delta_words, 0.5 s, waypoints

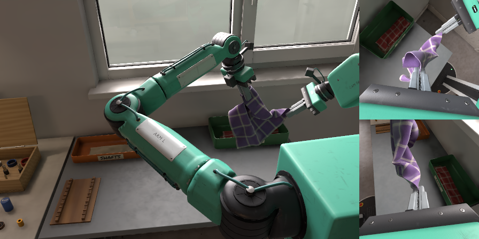R 373 564 933, -69 70 20, 12 -16 98, 2. L 209 479 916, 39 91 12, 51 -11 -85, 2. Base. Camera 829, -2 52 85, 100 4 0

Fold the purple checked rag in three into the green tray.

R right 2 up 49 away 1 tipnear 3 ccw 3 tipright 18 close 1 L right 2 down 32 away 1 tipaway 4 cw 8 tipright 10 close 2 B500500500
